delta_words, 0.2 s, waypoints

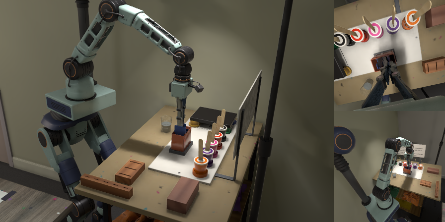R 71 618 1269, 0 100 0, -38 0 -92, 2. Base. Camera 775, 1 41 91, 100 -2 0

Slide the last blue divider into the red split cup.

R down 6 tipaway 0 close 2 B500500500
